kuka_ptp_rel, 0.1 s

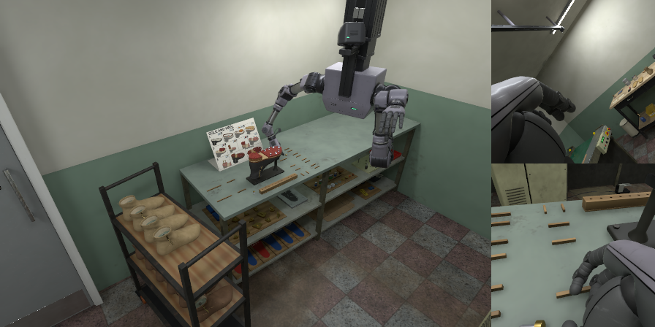R joints -50 52 73 120 -55 -91, -41 -478 35, -43 28 -86, 74 66 -15, 16, tips 15 25 109, 23 68 109, 5 43 74, -11 40 66, -27 38 60. L joints 44 12 138 1 -105 0, 513 339 673, 63 20 -75, -77 -1 -64, 96, tips 15 12 123, 26 -105 124, 5 -106 125, -16 -106 122, -40 -102 103. Torso joints 658. Base. Camera 1676 587 1232, -65 -54 -54, -63 78 -3

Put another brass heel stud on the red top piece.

R: PTP_REL {A1 0.26, A2 -0.27, A3 -0.84, A4 1.03, A5 -0.26, A6 -2.25}
